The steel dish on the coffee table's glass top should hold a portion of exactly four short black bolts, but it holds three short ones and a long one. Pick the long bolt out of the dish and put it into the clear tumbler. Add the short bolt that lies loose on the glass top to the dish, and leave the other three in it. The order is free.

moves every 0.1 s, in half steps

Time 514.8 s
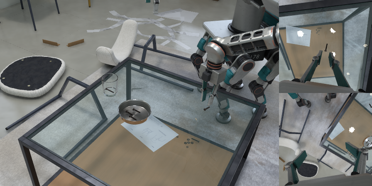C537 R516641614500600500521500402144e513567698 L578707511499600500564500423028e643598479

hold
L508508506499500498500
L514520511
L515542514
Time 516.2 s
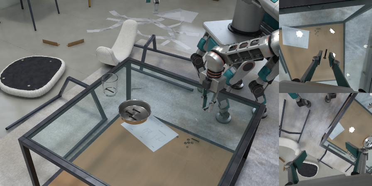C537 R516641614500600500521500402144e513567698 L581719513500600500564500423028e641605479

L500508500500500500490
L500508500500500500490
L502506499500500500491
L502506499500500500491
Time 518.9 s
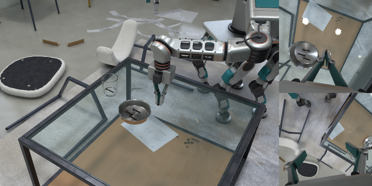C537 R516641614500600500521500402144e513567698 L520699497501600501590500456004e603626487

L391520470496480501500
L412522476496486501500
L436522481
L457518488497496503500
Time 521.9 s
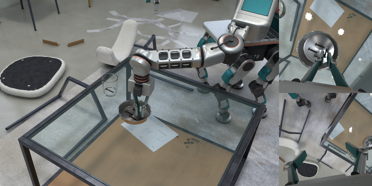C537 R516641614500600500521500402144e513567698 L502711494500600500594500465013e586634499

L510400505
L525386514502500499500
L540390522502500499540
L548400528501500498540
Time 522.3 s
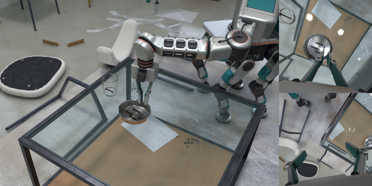C537 R516641614500600500521500402144e513567698 L506694496499600500594501465013e590628493

L545420526501500498540
L537442520501500498540
L525464514501500498540
L513480509501500498540
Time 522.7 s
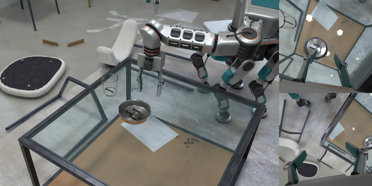C537 R516641614500600500521500402144e513567698 L512685499499600500594501465085e595623489

L505492503501500498540
L502498501502500499540
L500500500500500500536
L500500500500500500500
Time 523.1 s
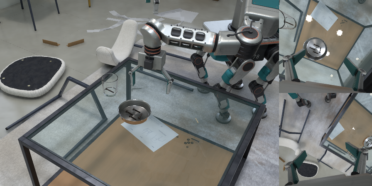C537 R516641614500600500521500402144e513567698 L512684500500600500594500465144e596622489

hold
L500500500
hold
hold
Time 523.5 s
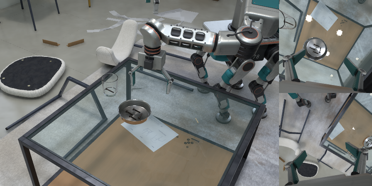C537 R516641614500600500521500402144e513567698 L512684500500600500594500465144e596622489

hold
hold
hold
hold
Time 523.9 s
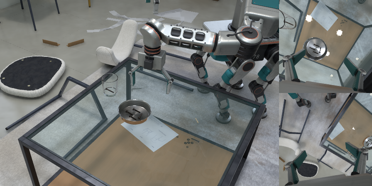C537 R516641614500600500521500402144e513567698 L512684500500600500594500465144e596622489

done
